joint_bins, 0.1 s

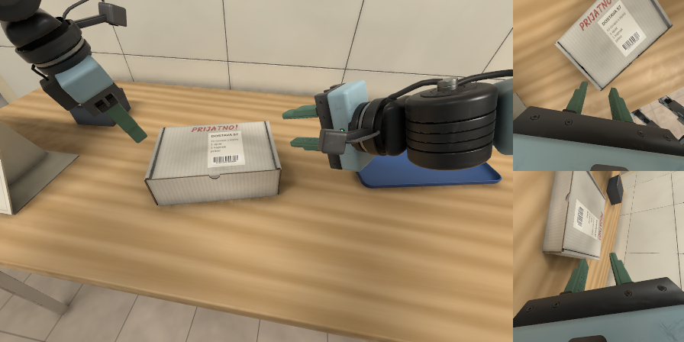R joints 166 52 -131 134 34 -34 -4, 542 -137 976, 75 48 -46, 38 26 89, 40. L joints 139 35 -87 90 103 -85 -3, 582 133 985, 16 -25 -96, -86 -51 -1, 40. Torso joints 304. Base. Head -10 45. Camera 226 -14 1207, 70 -12 -71, -17 -98 0

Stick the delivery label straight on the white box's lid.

128 128 128 128 128 128 128 93 131 134 128 130 129 126 129 93 128 128 128 128 128 128
